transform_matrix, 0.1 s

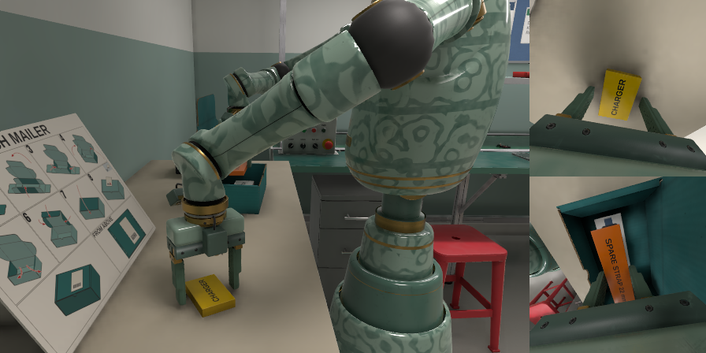R 428 -79 106, 0 -1 -100, 100 -5 0, 39. L 436 407 20, 0 1 -100, -85 -52 0, 79. Base. Camera 334 938 361, 2 -96 -28, -100 -3 1
right matrix: 0.049 0.999 0.004 0.428 0.999 -0.049 -0.008 -0.079 -0.008 0.005 -1.000 0.106; gripper: 0.039
left matrix: 0.523 -0.852 -0.003 0.436 -0.852 -0.523 0.006 0.407 -0.006 -0.001 -1.000 0.020; gripper: 0.079
base: 0.000 0.000 0.000

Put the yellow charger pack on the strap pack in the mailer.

right matrix: 0.049 0.999 0.006 0.429 0.999 -0.049 -0.009 -0.079 -0.009 0.006 -1.000 0.079; gripper: 0.037
left matrix: 0.523 -0.853 -0.002 0.436 -0.853 -0.523 0.006 0.408 -0.006 -0.001 -1.000 0.018; gripper: 0.055
